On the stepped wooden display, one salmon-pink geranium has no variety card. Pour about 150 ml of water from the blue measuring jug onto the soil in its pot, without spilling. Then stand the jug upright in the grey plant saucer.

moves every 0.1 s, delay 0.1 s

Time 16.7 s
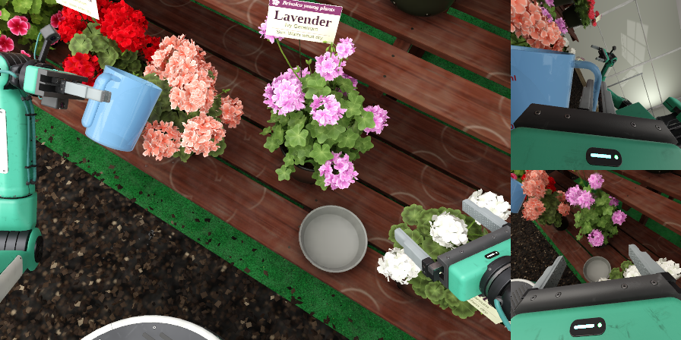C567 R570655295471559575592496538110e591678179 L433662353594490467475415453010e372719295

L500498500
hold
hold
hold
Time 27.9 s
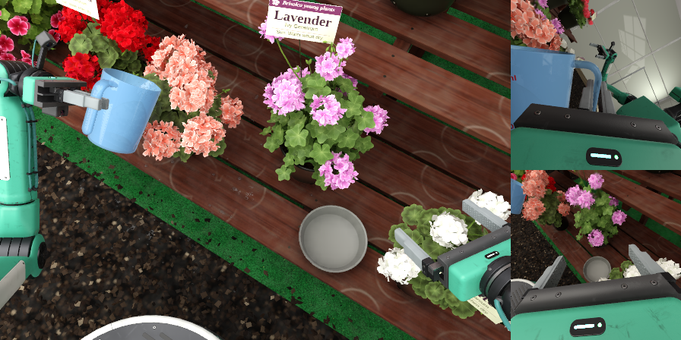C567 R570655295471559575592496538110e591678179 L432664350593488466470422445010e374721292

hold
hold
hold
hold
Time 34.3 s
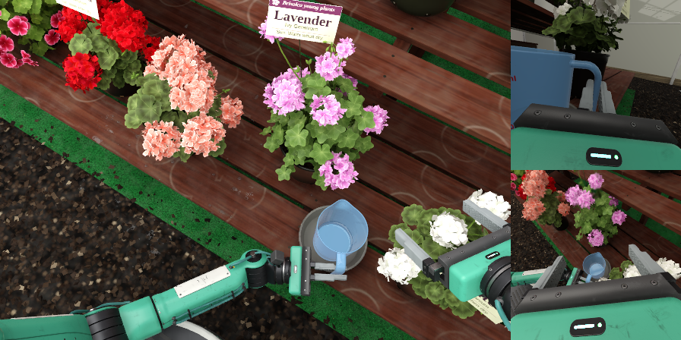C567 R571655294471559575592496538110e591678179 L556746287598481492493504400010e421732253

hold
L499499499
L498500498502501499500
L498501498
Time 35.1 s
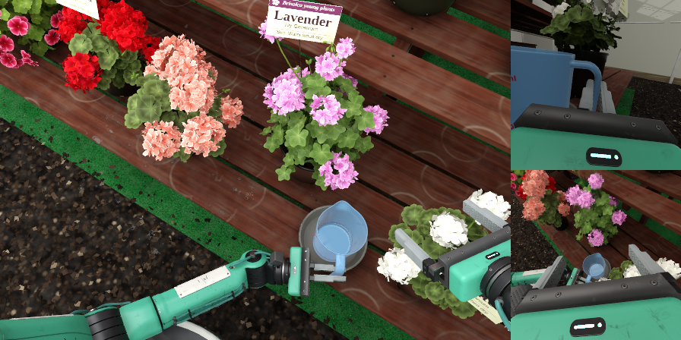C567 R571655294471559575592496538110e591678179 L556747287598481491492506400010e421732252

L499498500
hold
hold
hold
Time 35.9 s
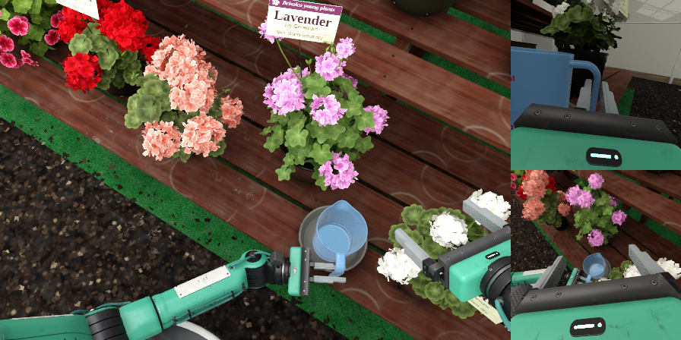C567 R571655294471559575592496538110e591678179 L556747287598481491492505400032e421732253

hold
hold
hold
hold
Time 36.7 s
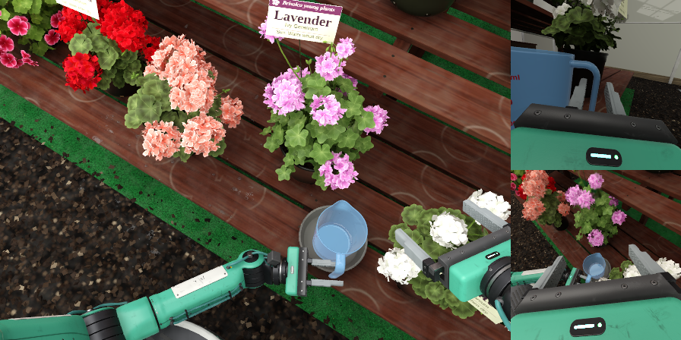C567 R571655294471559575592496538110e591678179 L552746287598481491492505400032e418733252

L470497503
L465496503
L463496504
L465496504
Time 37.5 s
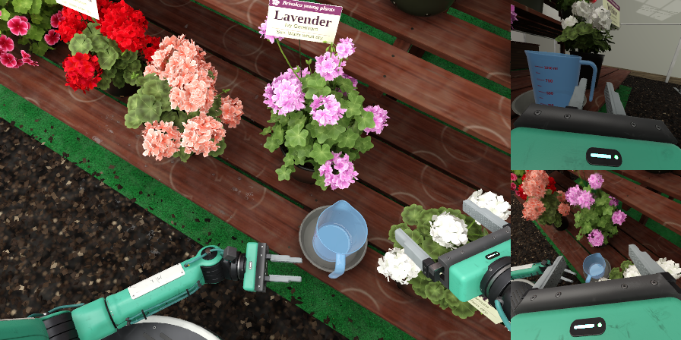C567 R571655294471559575592496538110e591678179 L528745289598481492492505400032e394736251

L495498500
hold
hold
hold
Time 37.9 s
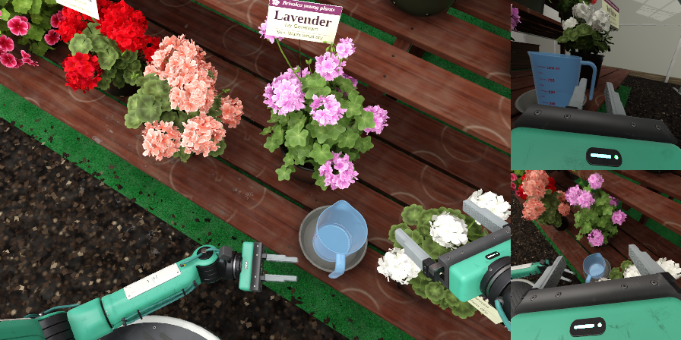C567 R571655294471559575592496538110e591678179 L527744289598481492492505400032e393736250

hold
L500499501
L500500501
hold
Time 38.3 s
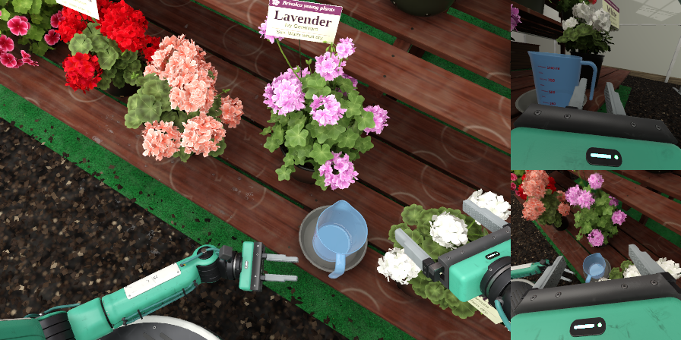C567 R571655294471559575592496538110e591678179 L527745290598481492492505400032e393736251

hold
hold
L502500500
L505500499
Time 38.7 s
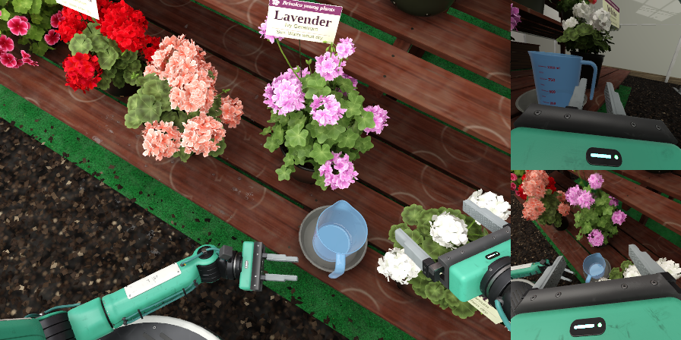C567 R571655294471559575592496538110e591678179 L527745290598481492492505400032e394736251

L510501498499500500500
L516503497498499500500
L522505497498499500500
L527506497498499500500
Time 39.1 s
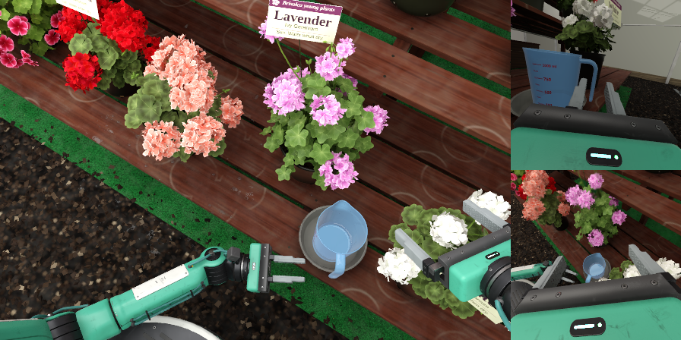C567 R571655294471559575592496538110e591678179 L534746289598481493493503400032e400736250

L529506497498499500500
L530504496498499500500
L530500497
L528496498499499501500
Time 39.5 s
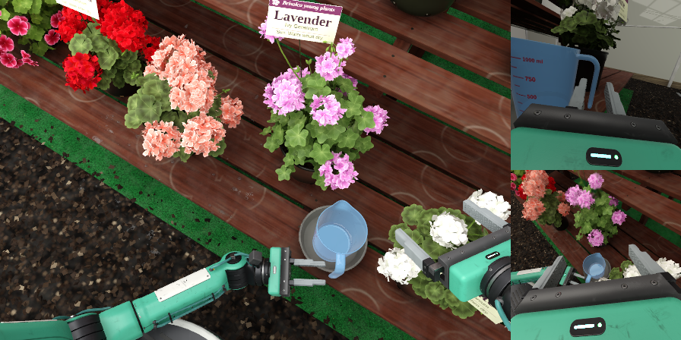C567 R571655294471559575592496538110e591678179 L547748287598480494494500400032e414734250

L524494499
L520495498e517495508
L513497499e510496510
L507498499e505498508
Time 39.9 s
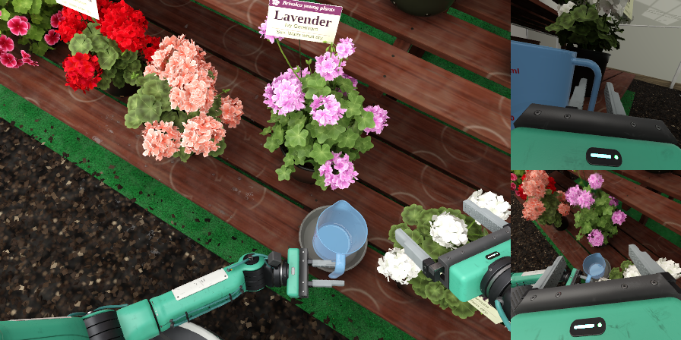C567 R571655294471559575592496538110e591678179 L555747287598481495495500400032e420733251

L503498500
hold
hold
L499499500500500500468
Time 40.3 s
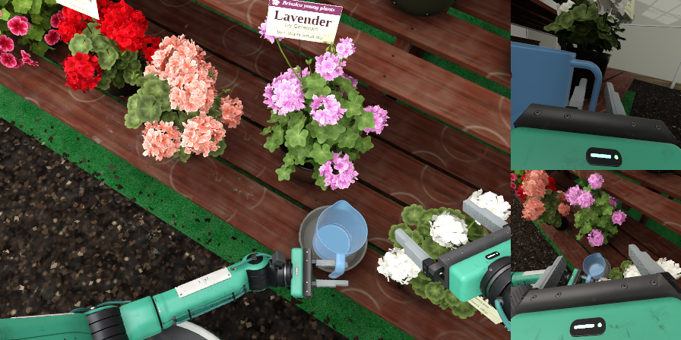C567 R571655294471559575592496538110e591678179 L557747287598481495495500400032e421732253

hold
hold
hold
hold
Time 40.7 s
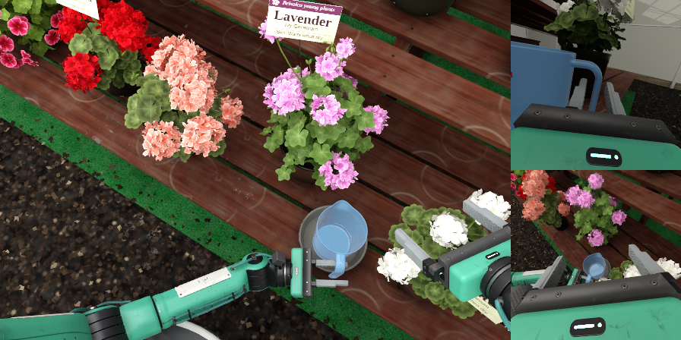C567 R571655294471559575592496538110e591678179 L557747287598481495495500400021e421732253

hold
hold
hold
hold
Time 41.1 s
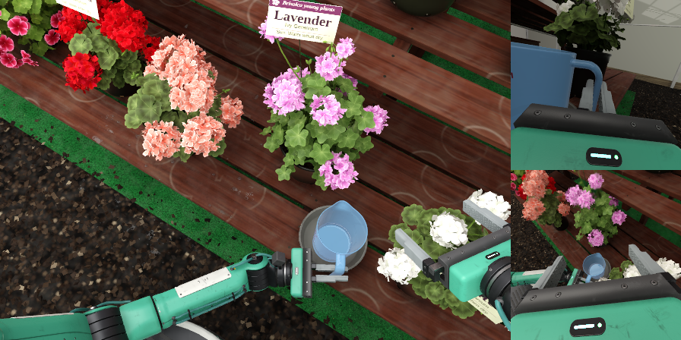C567 R571655294471559575592496538110e591678179 L557747287598481495495500400010e421732253

hold
hold
hold
L499494498
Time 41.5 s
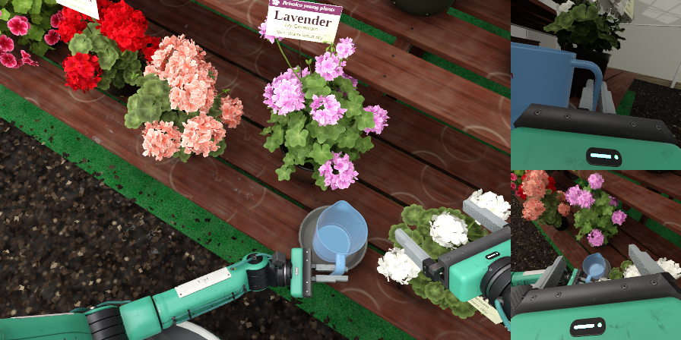C567 R571655294471559575592496538110e591678179 L557747287598481495495501400010e421732253

L498488496499501500500
L496478492500502499500
L494467490
L491455488502502499500
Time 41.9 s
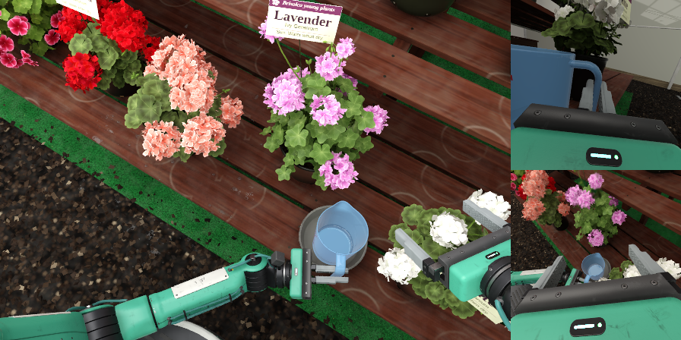C567 R571655294471559575592496538110e591678179 L556741285598481494493499400010e418733254

L487449490503503499500
L485445493503503499500
L483444495503503499500
L481445498502504499500
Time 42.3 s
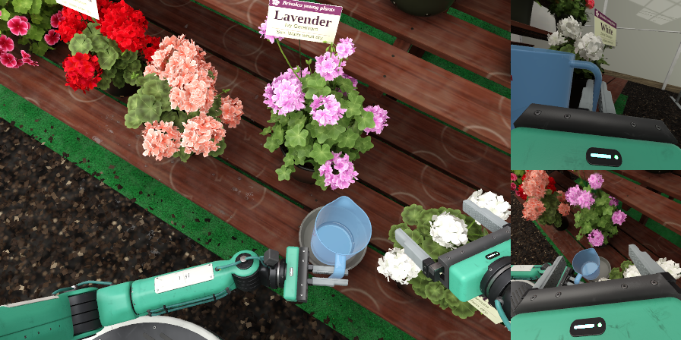C567 R571655294471559575592496538110e591678179 L549717281598481490490501401010e404732269

L480445502501504499500
L478446506500504499500
L476447509499504499500
L476449512498504500500
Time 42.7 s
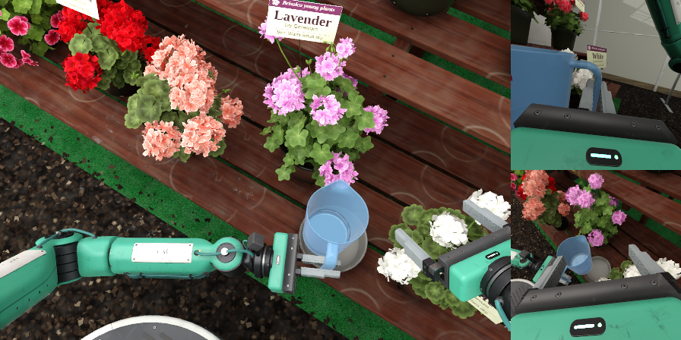C567 R571655294471559575592496538110e591678179 L540696283597481485484498401010e394719299

L476449514497504500500
L475449515497504500500
L474449514497504500500
L475449514497504500500
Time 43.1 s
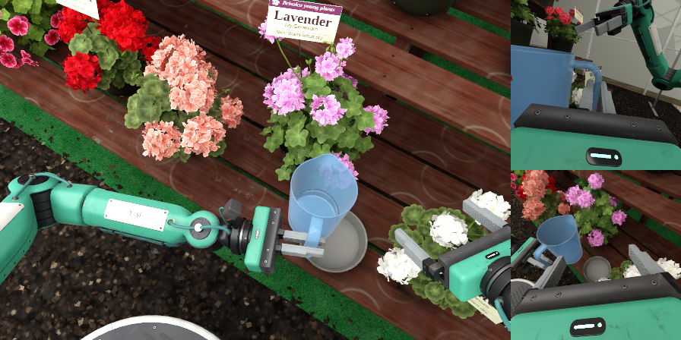C567 R571655294471559575592496538110e591678179 L529675288596482481479491403010e386697321

L475450515497503500500
L475450514497503500500
L474451514496504500500
L471452516496504500500
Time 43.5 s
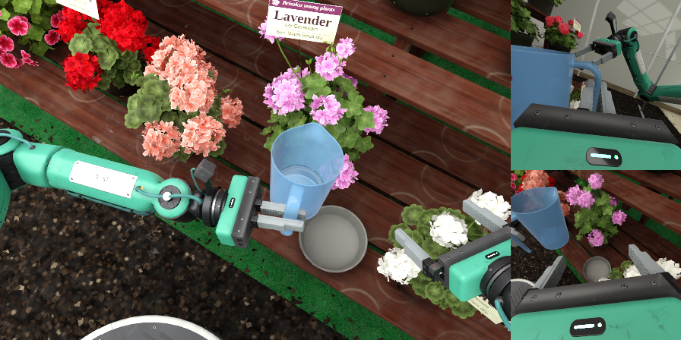C567 R571655294471559575592496538110e591678179 L518655295596482477474484405010e376677332

L469456518496504500500
L465460520495504501500
L461466522495504501500
L458473524495503501500
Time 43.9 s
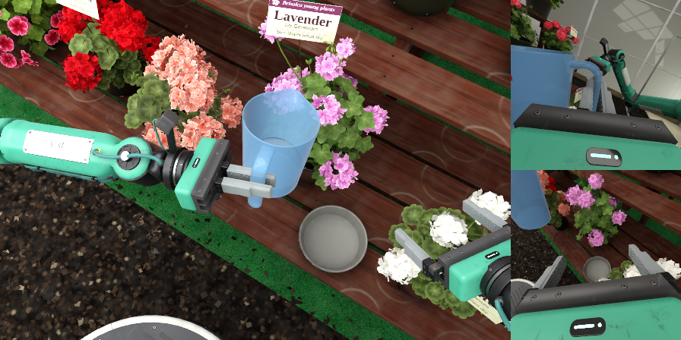C567 R571655294471559575592496538110e591678179 L506641302595482474470476408010e365667333

L456480526494503502500e456493484
L453487527494503502500e455493480
L453492527494503502500
L453495528494503502500
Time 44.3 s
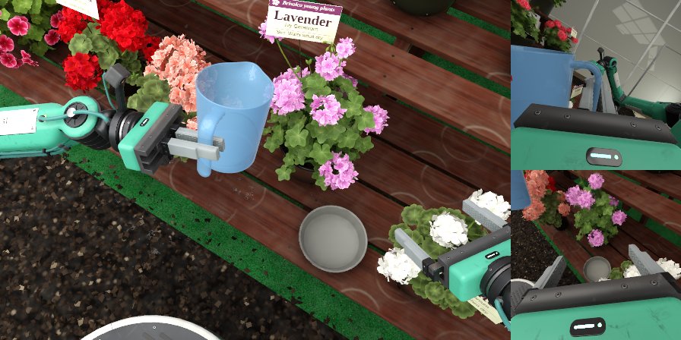C567 R570655294471559575592496538110e591678179 L484633314594483471466464413010e341661323

L452496529494503502500
L452496528494503502500
L453496528494503502500
L453496529494503503500
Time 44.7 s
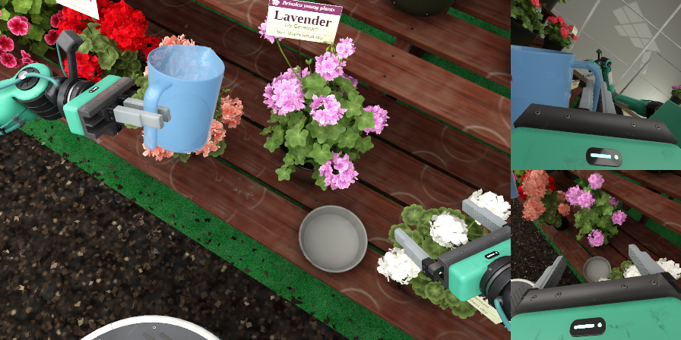C567 R570655295471559575592496538110e591678179 L464632326593484468464453419010e325655313

L452497529494503503500
L452496529493503502500
L452497529493502502500
L453500529493502503500
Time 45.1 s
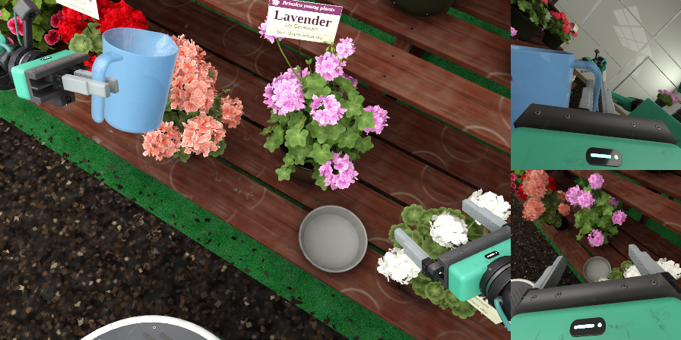C567 R570655295471559575592496538110e591678179 L443631338593485466464443426010e316645304

L455506528493503503500
L467522524492503504500
L480540520491502504500
L494551513491500504500
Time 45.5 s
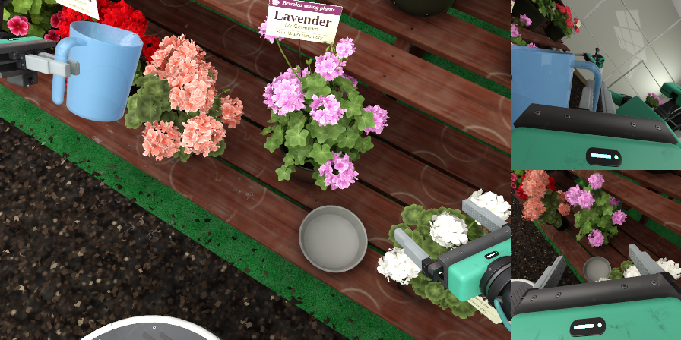C567 R570655295471559575592496538110e591678179 L429639348592486464465432436010e313641301

L503553506492500504500
L507547503493500504500
L506538502495500503500e507513507
L504525501497500502500e505508505
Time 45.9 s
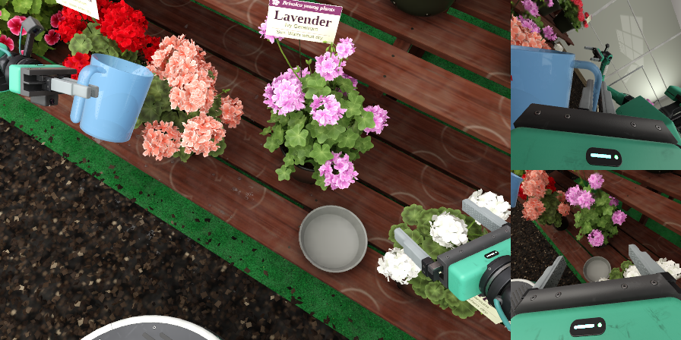C567 R570655295471559575592496538110e591678179 L430658350593487466468424443010e315647303

L503514500498500502500
L501506499
hold
hold
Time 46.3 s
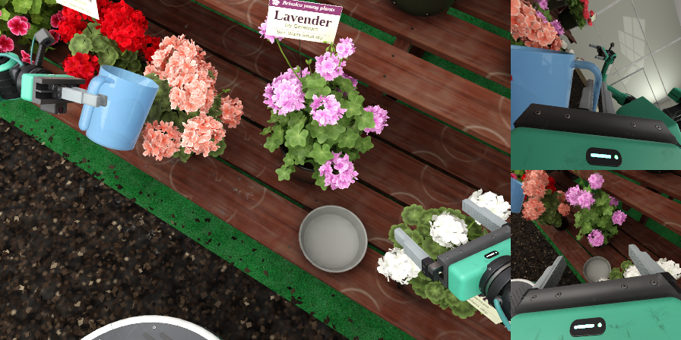C567 R570655295471559575592496538110e591678179 L431664351593488466470422445010e316649304

hold
hold
hold
L501498498
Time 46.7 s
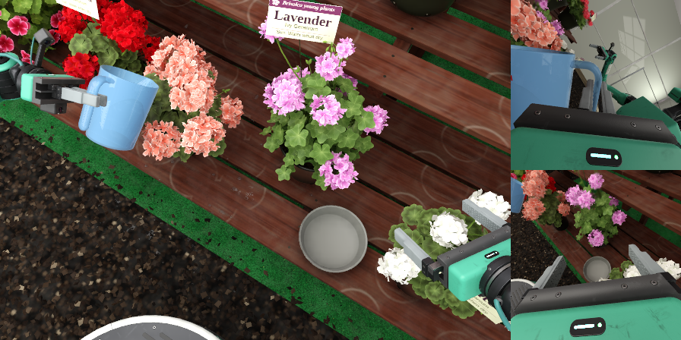C567 R570655295471559575592496538110e591678179 L431664351593488466470422445010e316649304

hold
hold
hold
L500498499501500499500
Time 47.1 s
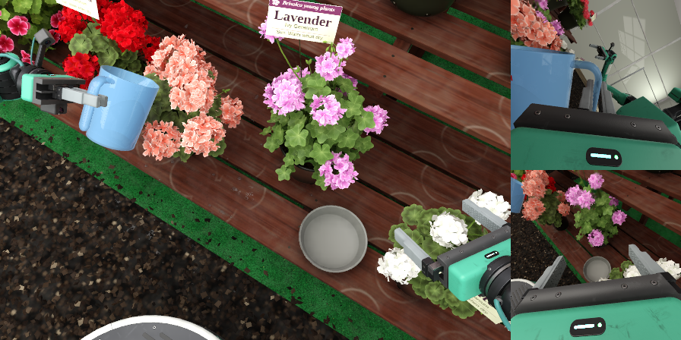C567 R570655295471559575592496538110e591678179 L431664351593488466470422445010e316649304

hold
hold
hold
hold
